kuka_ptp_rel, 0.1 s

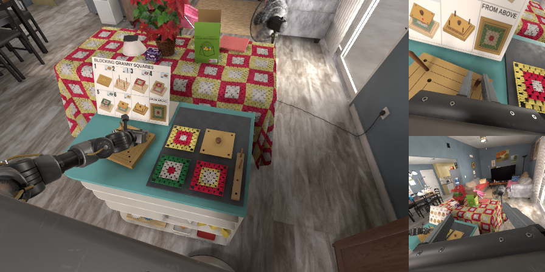R joints -1 63 50 131 -57 6 -88, 466 -424 1402, 86 50 -7, 51 -86 6, 110. L joints 23 48 -50 75 -2 -23 -112, 617 469 858, 78 5 -63, 6 -100 1, 21. Torso joints 895. Base. Camera 123 20 1584, 59 17 -79, 27 -96 0

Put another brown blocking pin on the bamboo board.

L: GRIP(29.9)
